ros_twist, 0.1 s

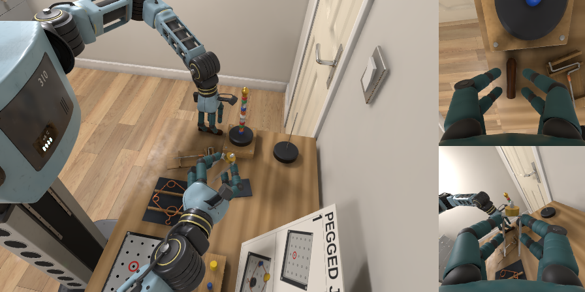R 464 -53 227, 30 94 -13, 80 -33 -50, 24, tips 19 -20 130, 19 20 131, -19 20 130, -19 -20 130. L 440 263 46, 8 -3 -100, -30 -95 0, 33, tips 19 24 131, 19 -25 131, -19 -25 131, -19 25 131. Base. Camera 457 -400 699, 1 65 -76, 100 0 1

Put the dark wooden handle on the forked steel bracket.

right_twist: {linear: {x: 0.000, y: 0.000, z: 0.000}, angular: {x: 0.00, y: 0.00, z: 0.00}}
right_gripper: {position: 0.010}
right_thumb: {thumb_x: 0.000, thumb_y: 0.000, thumb_z: 0.000}
right_index: {index_x: 0.000, index_y: 0.000, index_z: 0.000}
right_middle: {middle_x: 0.000, middle_y: 0.000, middle_z: 0.000}
right_ring: {ring_x: 0.000, ring_y: 0.000, ring_z: 0.000}
left_twist: {linear: {x: 0.005, y: -0.001, z: -0.055}, angular: {x: 0.00, y: 0.01, z: -0.04}}
left_gripper: {position: 0.033}
left_thumb: {thumb_x: 0.000, thumb_y: 0.000, thumb_z: 0.000}
left_index: {index_x: 0.000, index_y: 0.000, index_z: 0.000}
left_middle: {middle_x: 0.000, middle_y: 0.000, middle_z: 0.000}
left_ring: {ring_x: 0.000, ring_y: 0.000, ring_z: 0.000}
cmd_vel: {linear: {x: 0.000, y: 0.000}, angular: {z: 0.00}}
